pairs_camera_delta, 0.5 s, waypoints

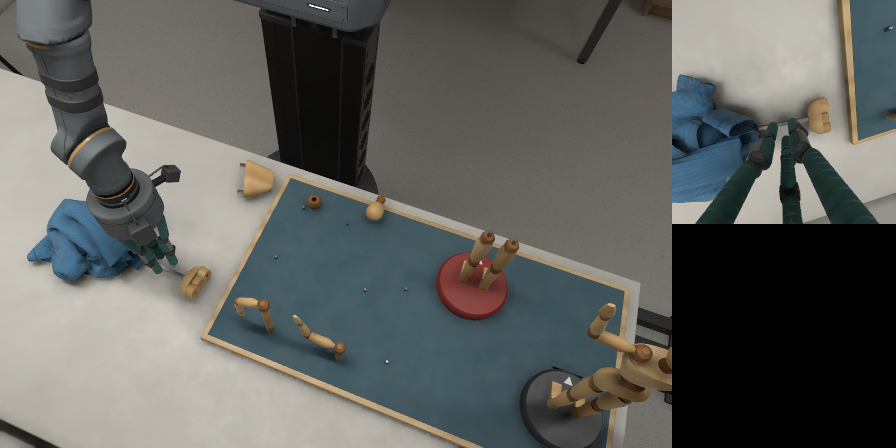R -319 65 927, 5 58 82, 100 -9 0, 20. Base. Camera 891, 1 -49 -87

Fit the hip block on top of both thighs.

position x=+6 y=+15 z=+24 rotation rx=-0.1 ry=-0.1 rz=-0.1
